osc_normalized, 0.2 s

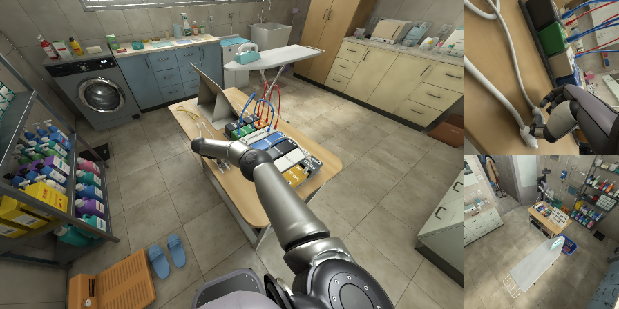R 586 -146 766, -25 -11 -96, 31 -95 3, 8, tips 13 25 90, 15 54 92, 6 37 62, -8 34 55. Base. Head -18 48. Camera 125 -25 1375, 64 -21 -74, -31 -95 0

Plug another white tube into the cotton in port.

[0.000, 0.000, 0.000, 0.000, 0.000, 0.000, 0.89, 0.000, 0.000, 0.000, 0.001, -0.026, 0.000, 0.000, 0.000, 0.000, 0.000, 0.000, 0.000, 0.000, 0.000, 0.000, 0.000, 0.000]
